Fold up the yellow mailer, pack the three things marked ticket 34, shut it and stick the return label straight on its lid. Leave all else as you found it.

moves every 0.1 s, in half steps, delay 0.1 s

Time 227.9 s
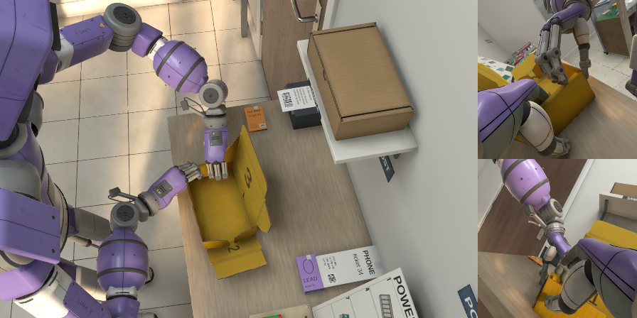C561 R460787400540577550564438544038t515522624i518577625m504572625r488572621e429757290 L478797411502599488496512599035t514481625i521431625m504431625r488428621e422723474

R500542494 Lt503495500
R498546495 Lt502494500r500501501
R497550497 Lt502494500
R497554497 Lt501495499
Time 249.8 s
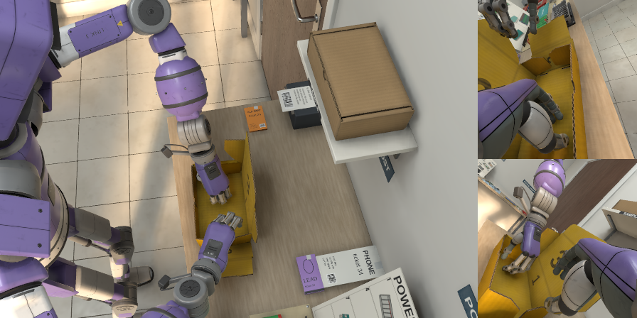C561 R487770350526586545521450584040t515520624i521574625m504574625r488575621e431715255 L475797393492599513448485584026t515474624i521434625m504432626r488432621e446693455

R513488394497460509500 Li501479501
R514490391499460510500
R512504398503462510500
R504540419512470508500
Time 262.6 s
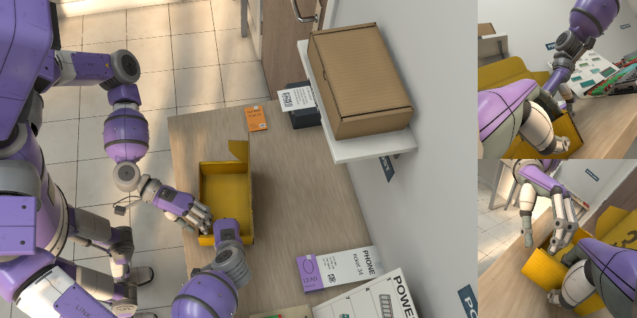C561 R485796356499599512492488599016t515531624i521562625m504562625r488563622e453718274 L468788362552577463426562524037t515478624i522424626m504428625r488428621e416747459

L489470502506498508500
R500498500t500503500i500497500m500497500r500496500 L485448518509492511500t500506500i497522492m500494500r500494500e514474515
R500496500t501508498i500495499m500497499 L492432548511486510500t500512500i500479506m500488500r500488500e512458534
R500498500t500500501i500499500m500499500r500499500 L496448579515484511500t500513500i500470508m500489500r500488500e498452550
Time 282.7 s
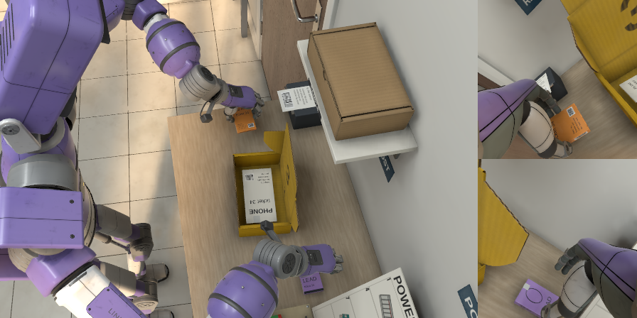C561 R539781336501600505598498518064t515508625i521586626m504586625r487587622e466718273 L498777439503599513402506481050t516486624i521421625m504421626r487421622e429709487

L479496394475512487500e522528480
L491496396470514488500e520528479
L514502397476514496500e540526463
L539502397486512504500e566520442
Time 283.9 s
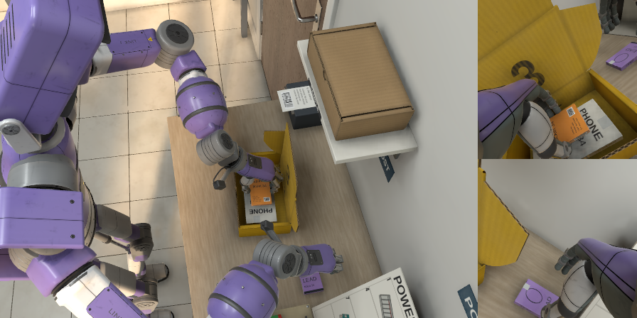C561 R539780336501600505598498518064t515508625i521586626m504586625r487587622e466718273 L509789389502600495400502494050t515486624i521421625m504421626r487421622e455724459

L500518500t500497500i500502500m500501500r500501500
Lt500501500i500499500m500499500r500499500
L499502502t500501500i500499500m500498500r500498500
Lt500502500i500498500m500498500r500497500
Lt500502500i500497500m500497500r500497500
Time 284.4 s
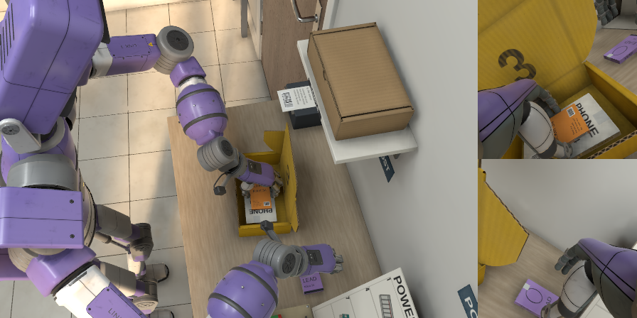C561 R539780336501600505598498518064t515508625i521586626m504586625r487587622e466718273 L509794389503600495400502494053t515488624i521419625m504419626r487420622e454726458

Lt500506500i500495500m500495500r500494500
hold
Lt500506500r500497500
Lt500505500m500499500
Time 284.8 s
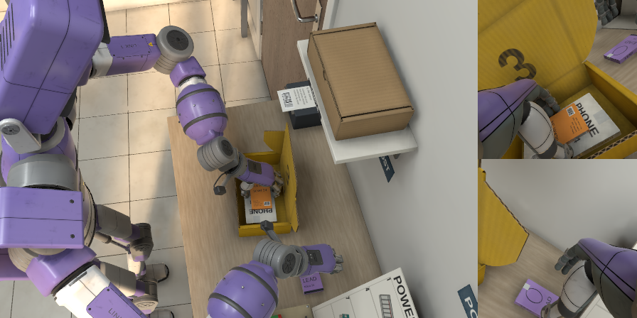C561 R539781336501600505598498518064t515508625i521586626m504586625r487587622e466718273 L509794389502600495400502494062t515491624i521414625m504414625r487414622e454726458

hold
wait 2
R500510500 L498488499t500501500
R501522498 L498468499t500499500
R499544497 L494438500t500498500
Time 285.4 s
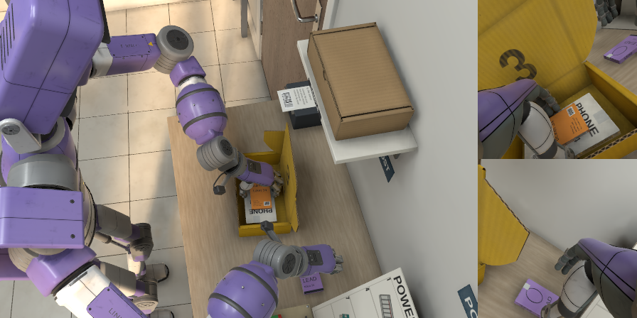C561 R539782336501600505598498518064t515508625i521586626m504586625r487587622e466719273 L509792389502600495400502494066t515495624i521414625m504414625r487414622e454726458

R499560496 L487422502501502498500t500497500i500503500m500503500r500503500e506460519
R499564496 L482426517507510492500t500492500i500508500m500509500r500508500e498456531
R499558496 L478442533513520486500t500499500i500502500m500503500r500506500e486462542
R498544499 L476464545517524481500t500494500i500502500m500501500r500505500e472472550
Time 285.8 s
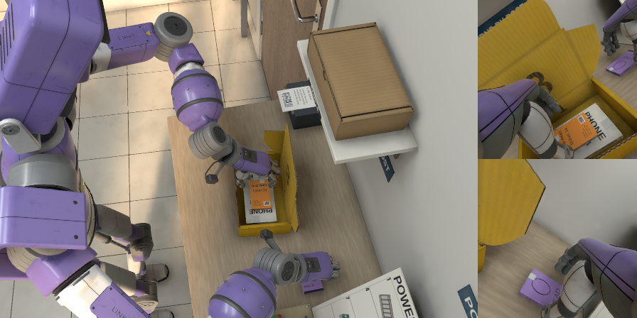C561 R539793335501600505598498518064t515508625i521586626m504586625r487587622e465723275 L506778391506600498400506499055t515490624i521419625m504419626r487419622e455719462

R500530500500502500500t500501500i500498500m500497500r500498500 L478476547519526477500t500498500i500502500m500503500e466478550
R500514500t500507500i500493500m500492500r500492500 L479482548519528477500t500495500i500505500m500505500r500504500
Rt500510500i500489500m500488500r500488500 L481484549519528477500t500496500i500505500m500505500
Rt501511500i500489500m500489500r500488500 L481484550519528477500t500495500m500503500
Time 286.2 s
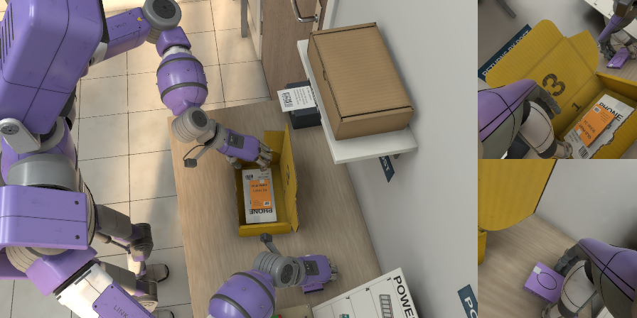C561 R539798335501600505599498517059t514508625i521582626m504581625r487582622e465726277 L502773401523597508404521520049t515486624i521422625m504422626r487423622e448714472

Rt501511500i500495500m500495500r500495500 L481484549519528477500t500498500
Rt501502500m499500500r500496499 L481484549519528477500t500494499i500504499m500503499
Rt501504499i500498499m500500499r500496500 L481484549519528477500t500499500i500501500m500501500e440478547
Rt501508499i500495499m500498499 L484486547518524479500
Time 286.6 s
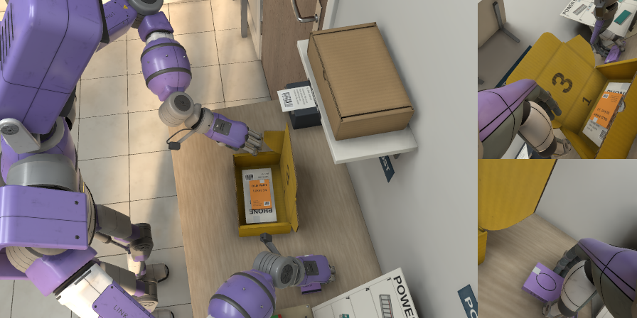C561 R539798335501600505599498517048t515512625i521575626m504575625r487573622e465726277 L499769411541590514415532541040t515481624i521426625m504426625r487424622e436711482

Rt501512499i500494499r501498500 L484488545515522480500m500499500
R500504500501500498500m500498500r501498499 L488490534511518485500
Rt500513499i500494499m500496500 L492494523508512490500
Ri500493499 L497496509504506495500
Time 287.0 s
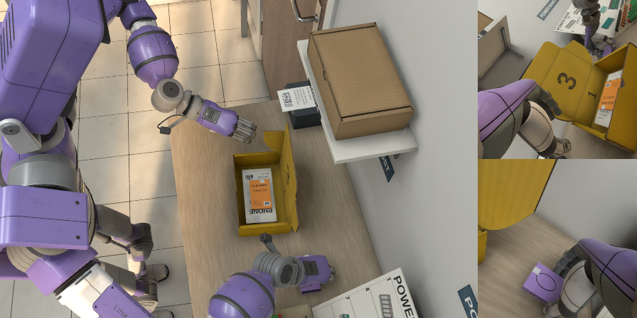C561 R539798335501600505599498517046t515512624i521573625m504573625r488572622e465726276 L496766419554583516426537556042t515482624i521425625m504425625r487424622e424708490

Rt501513499r500499500
hold
hold
R502492501 L502500501503502499500
R500476500 L501500503506504494500
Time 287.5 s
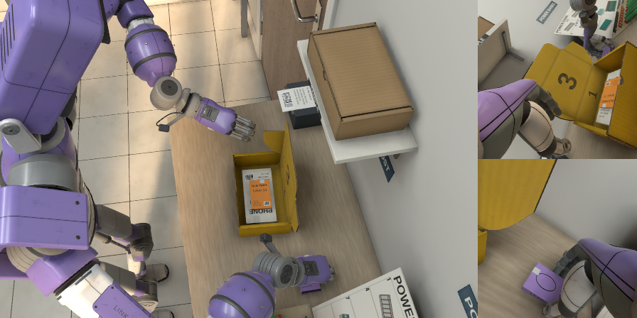C561 R539798335501600505599498517046t515512624i521573625m504573625r488572622e465726276 L496766420555582516428538558042t515482624i521425625m504425625r487424622e422707491

R496444501 L501498504513510487500
R484422499 L498498506518514485500
R459418503500502500500e486460466 L497498509523518482500
R434430509499504502500 L499498510524520479500
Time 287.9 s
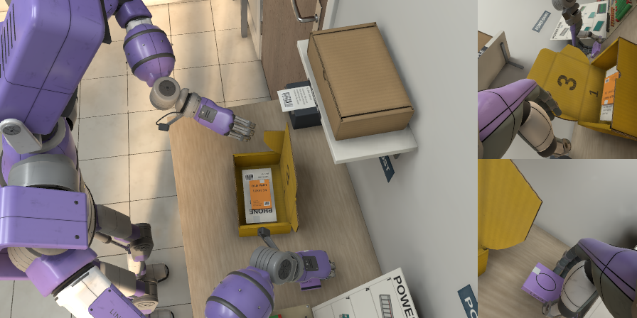C561 R537786335502600505599497517045t515513625i521573625m504573625r488572622e464722273 L496765421563575519436537567042t515482624i521425625m504425625r487424622e420708491

R411450518499508502500 L499498510525520477500
R403468530499510502500 L499500510524520479500
R410480554499510502500t500514498r500498499 L498500512526520479500
R427488577499510502500 L498498512524520479500
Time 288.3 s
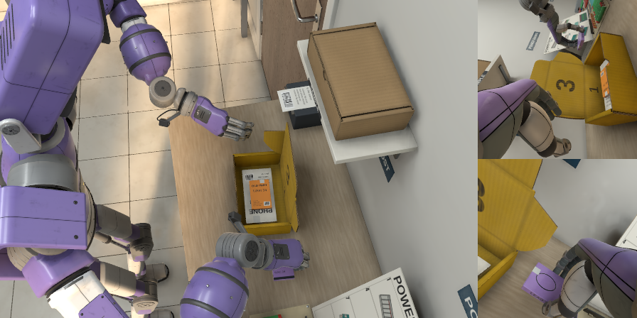C561 R519777340502600505599498511045t515513625i521573625m504573625r488572622e460718267 L496764423577560521452532582042t515482624i521425625m504425625r487424622e416708492

R448494596499508502500e543536561 L500498513524520479500
R464500604e551538579 L501498511524520479500
R482502608500502500500e553538592 L501498511524520479500
R493504612e550538602 L500500513525520477500
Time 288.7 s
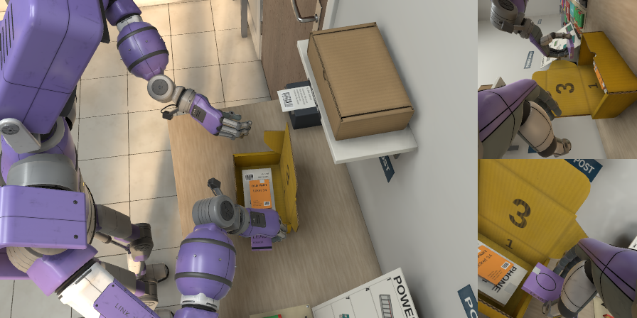C561 R509776359502600505600498506045t515513624i521573625m504573625r487572621e467725278 L497763426588544519469523592042t515482624i521425625m504425625r487424622e412708493

R501504614e543530608 L502496513525520477500
R502510611e534526605 L502498513525520477500
R504530588t499513499m500496499r500499500e518526584 L501500511524520481500
R505550565e503528565 L499500510521518482500
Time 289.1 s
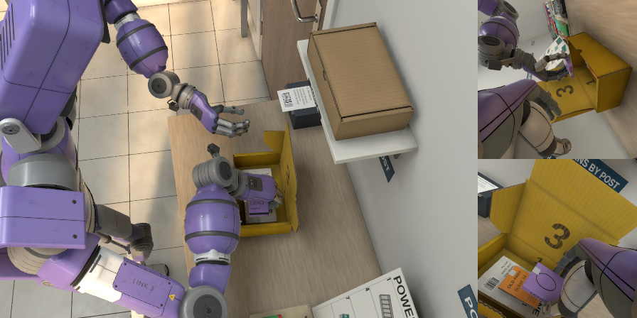C561 R508777381502600505600498506045t515513624i521573625m504573625r487572621e475731299 L497762428596527512486509598042t515482624i521425625m504425625r487424622e409707494

R506560538e493526538 L499498508515512486500
R506556519e491522520 L499498504509508492500
R502546505e491518508 L499500502505504498500
R499534502t500510499i500495499m500497499r500499500e491512501
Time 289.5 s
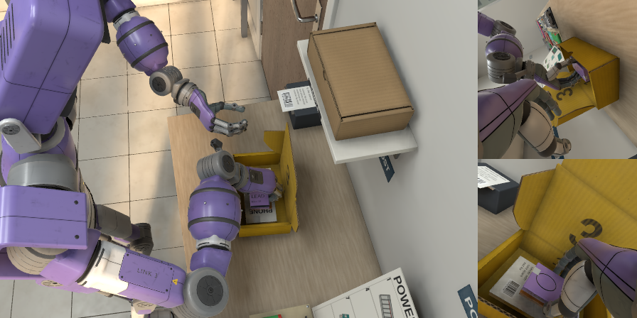C561 R510788389502600505600498506045t514513624i521573625m504573625r487573622e475737309 L497762429598518506494500600042t515482624i521425625m504425625r487424622e408707494

R498518499t500503500i500498500m500499500
R500506500t500499500i500501500m500501500r500501500
Rt500499500i500502500
Rt500499500i500502500m500503500r500503500
Rt500498500i500503500m500503500r500503500
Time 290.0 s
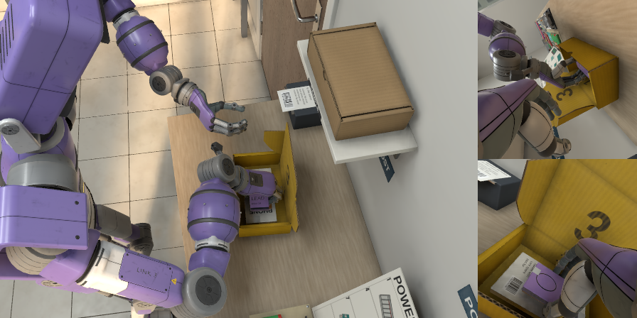C561 R510791389502600505600498506049t514511624i521575625m504573625r487574622e474738310 L497762429598518506494500600042t515482624i521425625m504425625r487424622e407707494

Rt500495500i500507500m500509501r500508500
Ri500508500m500512501r500509500
Rt501499500m500513501
Rt501503500m500507500
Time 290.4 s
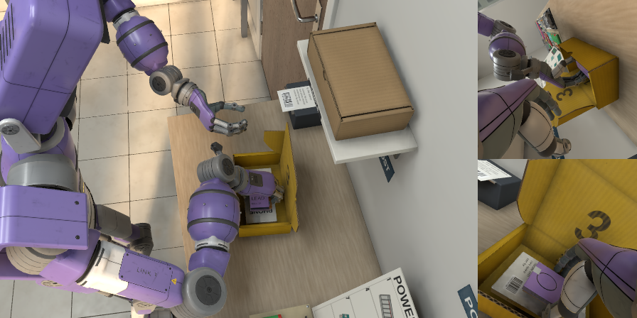C561 R509792389502600505600498506061t514506625i521582625m504583625r487582622e474738310 L497762429598518506494500600042t515482624i521425625m504425625r487424622e407707494

Rm500499500
hold
hold
Rt500501500
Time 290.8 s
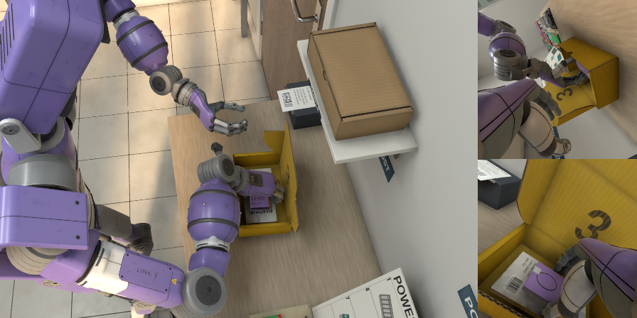C561 R509792389502600505600498506059t515510625i521583625m504584626r487584622e474738310 L497761429598518506494500600042t515482624i521425625m504425625r487424622e407707494

hold
R500498500
R498486499
R498468499
R492440497
R487422495496496499500t500502500i500497500m500497500r500497500
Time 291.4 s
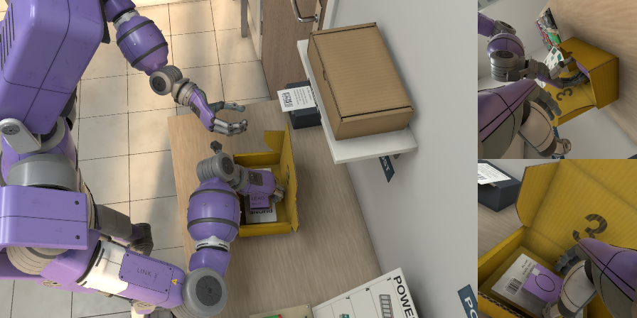C561 R509789389502600505600498506059t515510625i521583625m504584626r487584622e474737309 L497761429598518506494500600042t515482624i521425625m504425625r487424622e407707494

R486438487489486494500t500505500i500495500m500495500r500495500e518466489
R491464478480476491500m500495500
R493484472474472489500t500505500m500498500
R495488471474470489500t501515498i500492499m500496499
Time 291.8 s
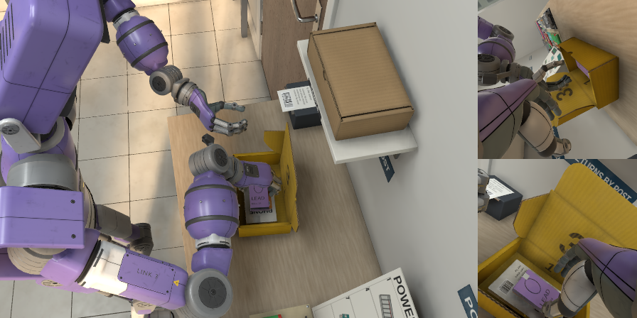C561 R507777386506600499599495515051t515514625i521579625m504580626r487580622e478731307 L497761429598518506494500600042t515482624i521425625m504425625r487424622e407707494

R493490470474468491500t500502500i500498500m500499500
R495490471474468491500t500497500i500501500
R493492470474468489500
R493492470474470489500
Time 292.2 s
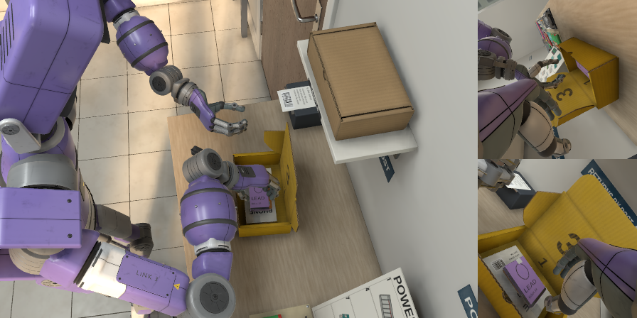C561 R506774379515597482592492537043t515519624i521576625m504578625r487579622e479726303 L497761429598518505494500600042t515482624i521425625m504425625r487424622e407707494

R493492470474470489500i500501500
R493490470474470489500e505470479
R493492470474470489500
R493492470476470490500
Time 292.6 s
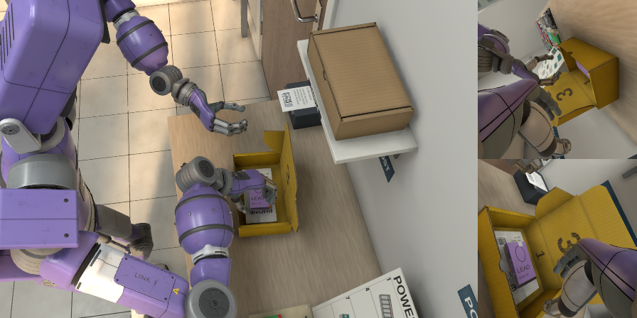C561 R505772373528591470581494558048t515516624i521578625m504578626r487579622e480722298 L497762429598518505494500600042t515482624i521425625m504425625r487424622e407707494

R495492471477468488500
R499492472480468485500
R503494478486468480500
R506494481493466478500
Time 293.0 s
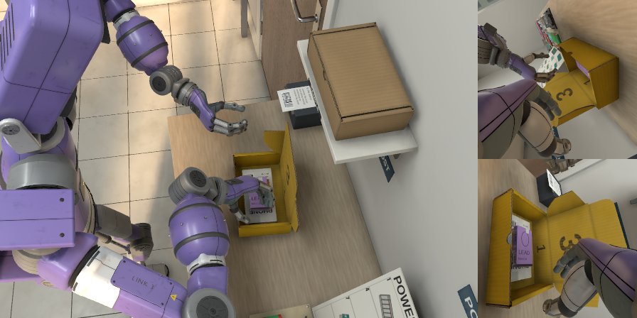C561 R505770366544582464566498575048t515516624i521578625m504578626r487579622e479717292 L497761429598518505494500600042t515482624i521425625m504425625r487424622e407707494

R508494482495466477500
R510494482497466478500e475482449
R510496482497466478500e473482450
R510496482497466478500e468484451
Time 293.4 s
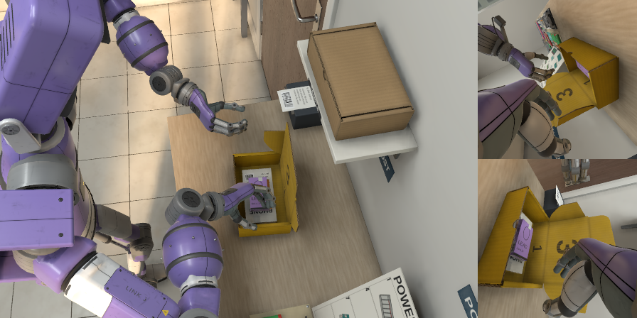C561 R508768363564572473545492589048t515515624i521578625m504578626r487579622e475714282 L497762429598518505494500600042t515482624i521425625m504425625r487424622e407707494

R510496482498466476500e464486452
R512494483498468476500 L501500498t500497500i500503500m500502500r500503500
R515496482498468476500 L506500489t500495500m500501500r500504500
R515496482497466478500 L510502476t501482497i500509498m500505499
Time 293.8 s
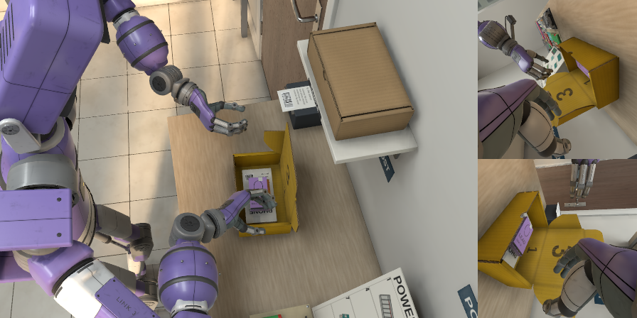C561 R510767360580559489521489597048t515515624i521578625m504578626r487579622e468711272 L497761429598518505494500600041t515481624i521426625m504425625r487425622e408707494

R513496481497466478500 L515500463t500499500i500501500m501500500e537510490
R513496481498466476500 L520500454t501489498i500507499m500504500
R513496481498466476500 L524500453t499507501i500497501m500500501
R515494482498466476500 L526500456t499503501i500500501m500502501r500502500
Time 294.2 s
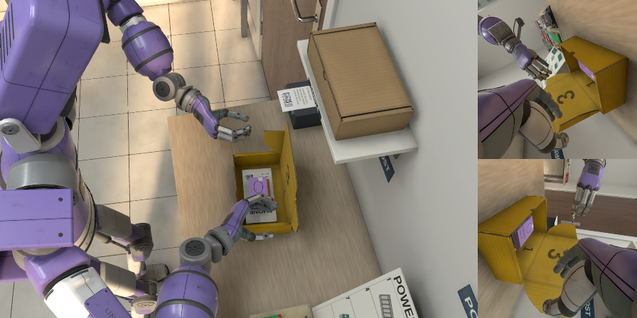C561 R513765357589545509496489599048t515515624i521578625m504578626r487579622e460710264 L500761422598518505494500600028t516473624i521431625m504428625r487428622e414708493

R514494484497468478500 L523500470i500498501m500502500
R512498483496470480500e479502487 L523500482m500502500
R513498486496472480500e496490494 L517498493
R515496486498472480500
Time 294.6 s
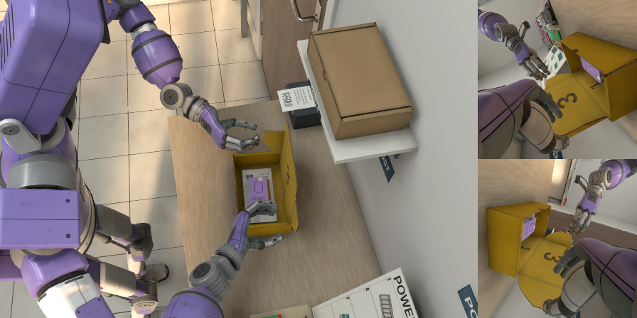C561 R516764355591532528472494596048t515515624i521578625m504578626r487579622e453710260 L505762416598518506494500600030t515476624i521431626m504431625r487430622e421711490

R512494489498474482500 L502500501
R505498491498482489500
R503498497498488493500
hold
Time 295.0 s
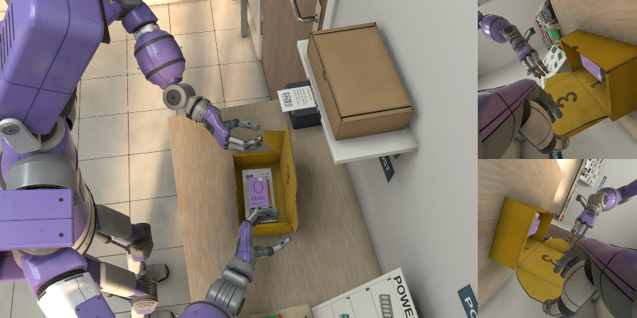C561 R518763352588522543456500590048t515515624i521578625m504578626r487579622e455707260 L506761415598518506494500600030t515476625i521431626m504431625r487430622e422711490

R500498500
hold
hold
hold
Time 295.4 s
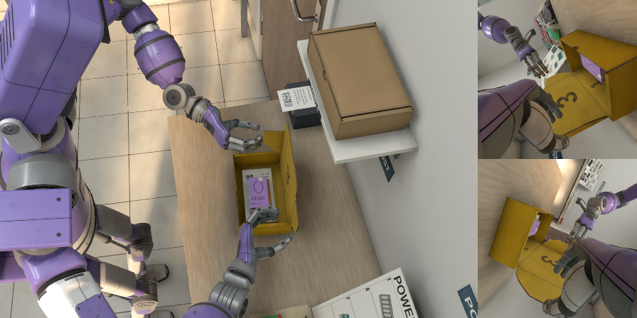C561 R518763352587521545454500589048t515515624i521578625m504578626r487579622e455706260 L506761415598518505494500600030t515476625i521431626m504431625r487430622e422711490

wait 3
L509500499t500497499i500503499m500501499r500502500
R502500501 L522500499t501492498i500505499m500502499r500504500
R513500505 L535500497t500499500i500501500m500501500
R526500509500498500500 L539500497t501496499i500502499m500501500r500505500
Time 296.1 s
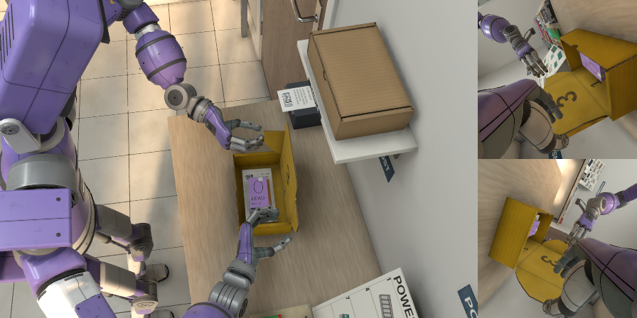C561 R518763352587521545454500589048t515515624i521578625m504578626r487579622e456706260 L508762415598518505495500600025t515473624i521433625m504432625r487432622e423711489

R542500519500494500500 L534500493t500502501i500501501m500501501r500503500e527500488
R547500529 L523500489t500495500i500507500m500507500r500506500e525498489
R533500533500502500500 L511500491t500492501i500509501m500511500r500506500
R511500529500510500500 L504500495t500496499i500502499m500502499r500503500
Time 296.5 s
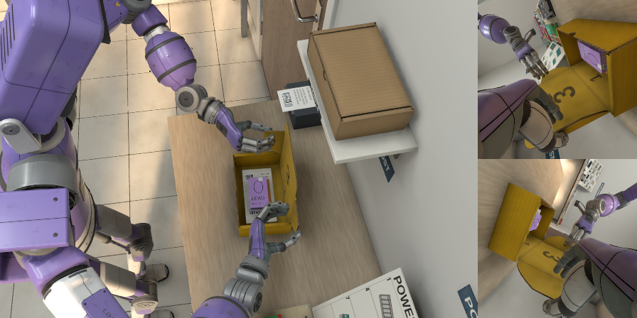C561 R526763356586521547452500587048t515515624i521578625m504578626r487579622e462706265 L515762414598518505494500600021t515471624i521436626m504434625r487437622e429712487

R494502519500518500500 L499500497t501492497i500502498m500499499
R490500511501526498500 L499500496t502487494i500504496m500499498
R488498504502528501500t500501500e457564490 Lt502485494i500506497m500502498
R488498504500526500500 Lt501487495i500506498m500504499r500501500
